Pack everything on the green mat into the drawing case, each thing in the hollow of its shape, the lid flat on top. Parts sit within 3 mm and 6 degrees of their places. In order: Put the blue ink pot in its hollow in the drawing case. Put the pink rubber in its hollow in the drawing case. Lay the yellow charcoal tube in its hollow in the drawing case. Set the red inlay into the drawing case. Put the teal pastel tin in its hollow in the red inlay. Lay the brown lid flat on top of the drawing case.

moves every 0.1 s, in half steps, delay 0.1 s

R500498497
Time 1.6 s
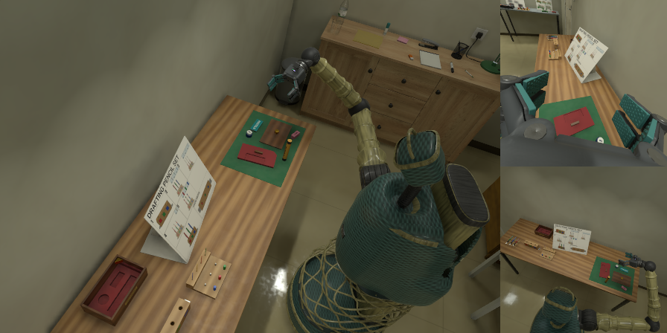C548 R565742576442546433430513570112e689793632

R501496499
R501488499e500490500
R501478499e500478500
R500468497e500468500
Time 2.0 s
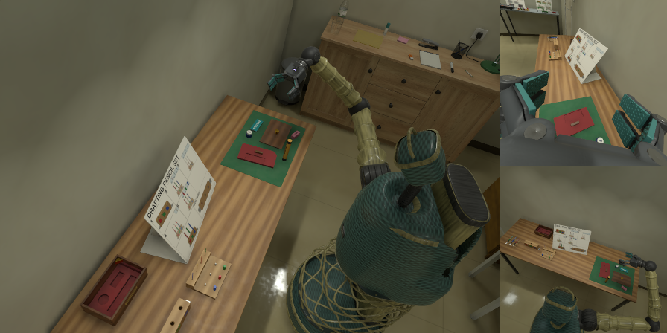C548 R565739576442546433430513570112e689791632

R498460496e497462500
R498454496e497460500
R501460496e500464500
R501460496e500462500
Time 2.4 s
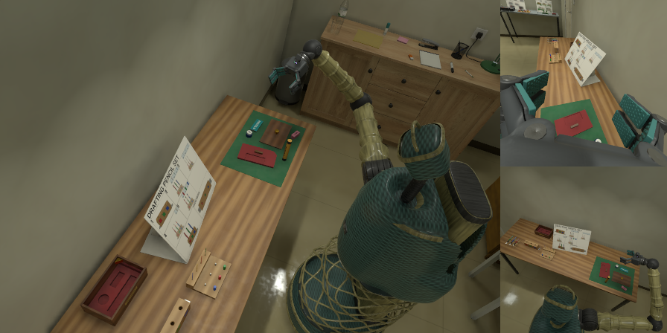C548 R565730576442546433430513570112e688782632

R501462499e500464500
R500466500e500468500
R500470500e500470500
R500472500e500470500
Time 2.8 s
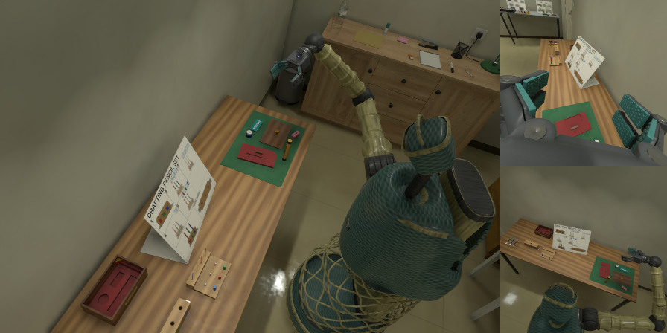C548 R565722576442546433430513570112e688774632

R500470497e503470500
R501462496e500466500
R501464496e500466500
R500466497e500468500
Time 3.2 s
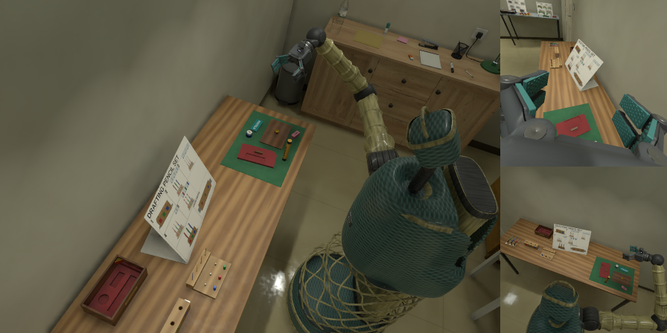C548 R565715576442546433430513570112e688767632

R498466496e500470500
R500468497e500472500
R501472499e503472500
R501468499e501468499
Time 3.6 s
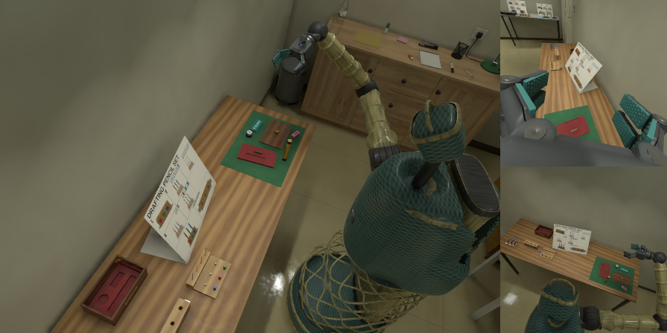C548 R565708576442546433430513570112e688760632

R500460500e500460500
R500454497e500456500
R500454497e500454500
R500452494e500454500
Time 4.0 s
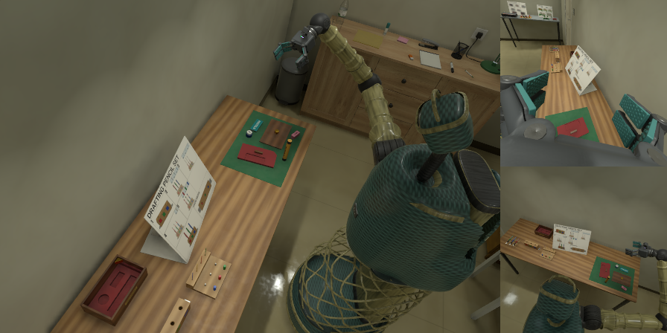C548 R565699576442546433430513570112e688751632

R500454494e500456500
R501460496e503460500
R501470499e506468500
R500480500e503480500
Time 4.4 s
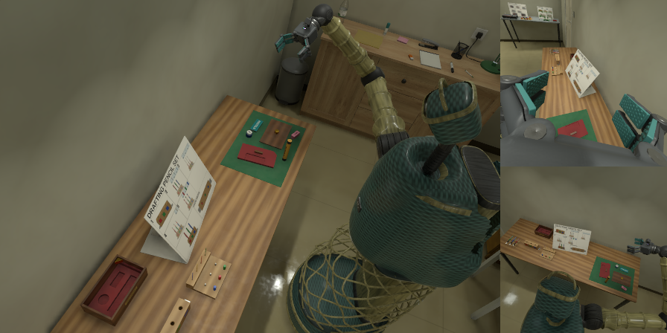C548 R565690576442546433430513570112e689742632

R500490500e500492500
R500496500
hold
hold
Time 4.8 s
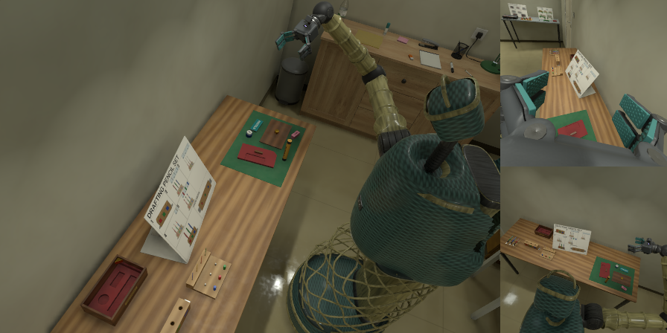C548 R565689576442546433430513570112e689741632

hold
hold
B500500503
B500500511
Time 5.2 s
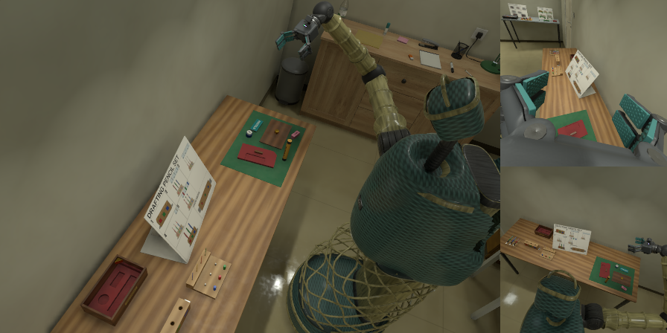C548 R565689576442546433430513570112e688740632

B500500520
R497500495 B500500529
R495500493 B500500537
B500500544
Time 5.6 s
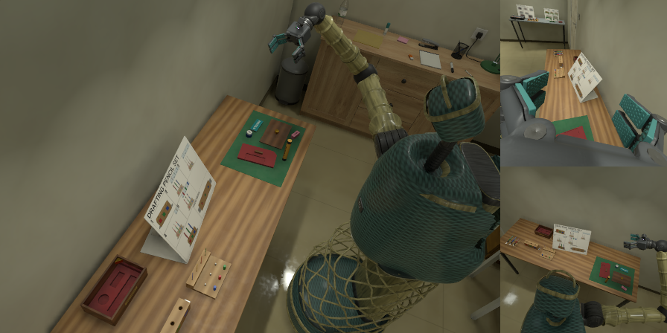C548 R554689565448546428424513564112e672740631

B500500552
R500498492 B500500559
B500500565
B500500570
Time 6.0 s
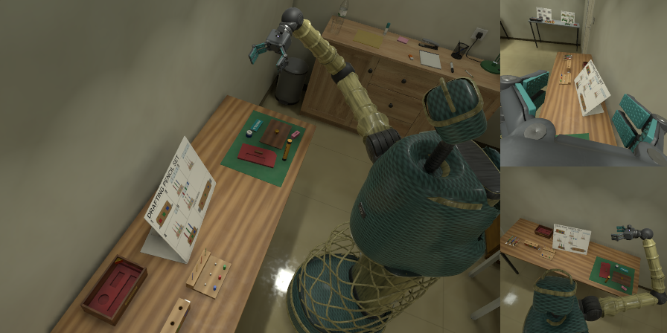C548 R535689538462546420414514549112e639739624

R501498490 B500500574
B500500577
B500500579
R504498490 B500500580
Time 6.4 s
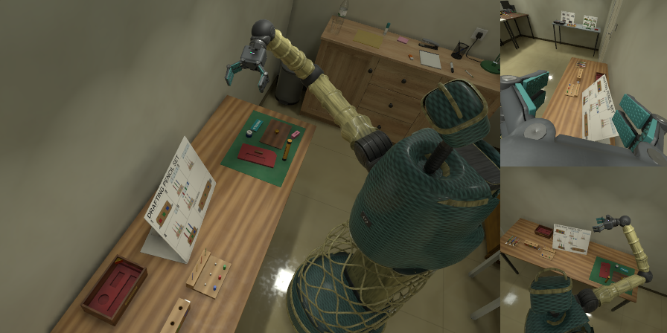C548 R517689498481546413405514528112e598738606

B500500580
B500500579
B500500578
B500500575
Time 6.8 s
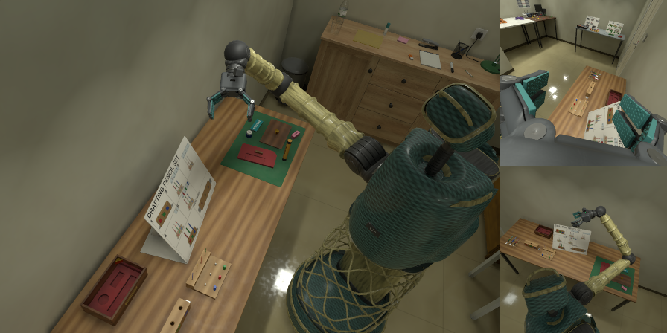C548 R510689453503546411401513504112e562737578

B500500570
B500500565
B500500560
R498502506 B500500554
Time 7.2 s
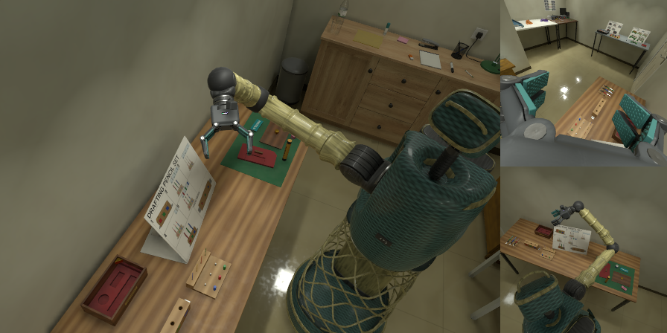C548 R513689415521546414402513484112e538738549

B500500547
B500500538
B500500530
R491502510 B500500522
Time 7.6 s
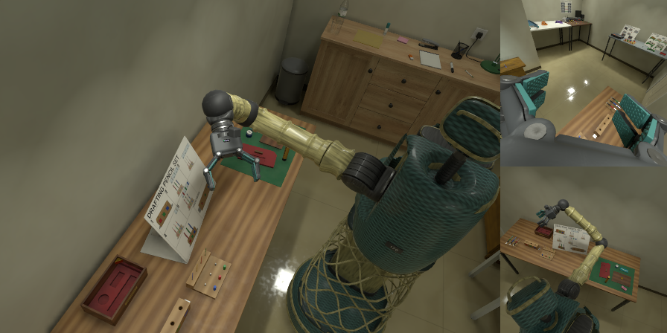C548 R518689393531546417405513472112e527740530

B500500513
R500500503 B501500504
B506500500
B514500499
